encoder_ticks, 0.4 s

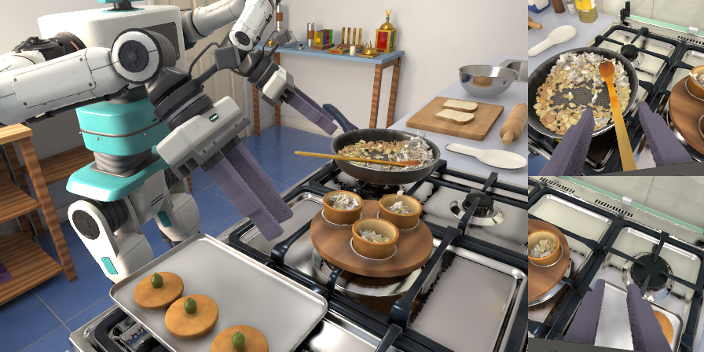R joints 88 63 -74 86 -105 67 21, 645 -405 208, 63 4 -77, 5 -100 -1, 30. L joints 112 1 -111 90 -117 85 115, 594 12 190, 74 25 -63, 37 -93 6, 57. Torso joints 381. Base. Camera 811 -785 493, -38 80 -47, 91 42 -3
3054,2770,1201,3032,858,2809,2285,30,3317,2058,786,3070,711,3020,3360,57,381,0,0,2048

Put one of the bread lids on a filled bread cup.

2991,2797,1166,3032,688,2810,2561,30,3343,2090,832,3069,787,3003,3230,80,381,0,0,2048
